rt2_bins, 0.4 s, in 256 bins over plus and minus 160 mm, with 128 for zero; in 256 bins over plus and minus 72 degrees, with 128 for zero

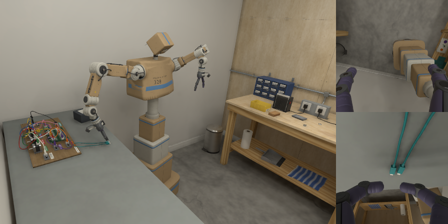R 92 -592 50, 17 36 -92, -90 43 1, 25, tips 0 -21 130, 0 20 131. L 313 262 295, 0 0 -100, 0 -100 0, 126, tips 0 75 146, 0 -74 147. Base. Camera 1184 -1415 814, -54 75 -38, 80 60 6

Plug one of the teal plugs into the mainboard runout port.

0 130 130 120 129 127 128 204 128 128 128 128 128 128 128 128 128 128 128 128 0 128 128 128 128 128 128 128 128 128
